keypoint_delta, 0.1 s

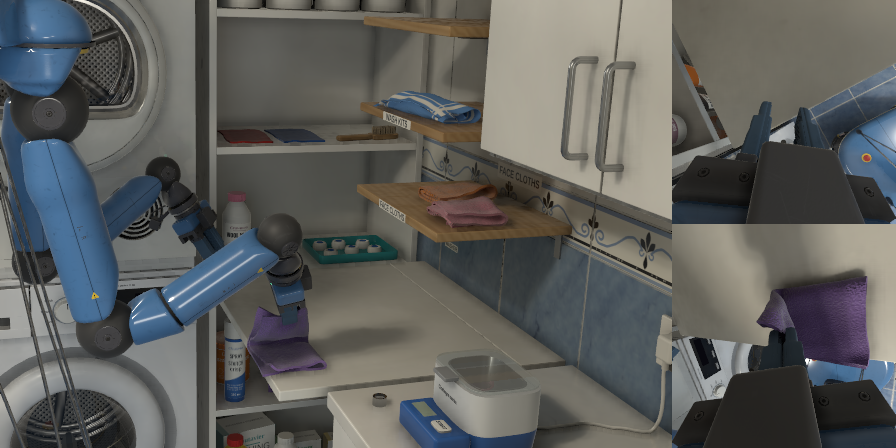R -68 590 1600, 5 83 55, 30 51 -80, 6. L -243 592 1964, 52 85 10, -33 31 -89, 29. Base. Camera 677, 1 25 97, 100 -3 0

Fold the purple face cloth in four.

R510520476492483519493492514 L500500500 B500500500
